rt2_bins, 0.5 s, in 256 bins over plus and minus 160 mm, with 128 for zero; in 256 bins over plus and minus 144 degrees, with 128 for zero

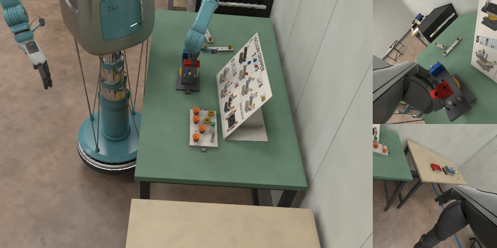R 339 -455 1153, 0 0 -100, 100 0 0, 96, tips 15 -12 123, 21 106 124, 4 106 125. L 430 172 1030, -2 1 -100, 84 -55 -2, 25, tips 15 -27 124, 22 -66 125, 5 -68 125. Base. Camera 1570 -794 2198, -53 45 -72, 58 81 8

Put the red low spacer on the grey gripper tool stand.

0 128 128 128 128 128 128 0 128 128 128 128 128 128 128 128 128 128 124 109 128 128 126 230 128 128 128 128 128 128 128 128 128 128 128 128
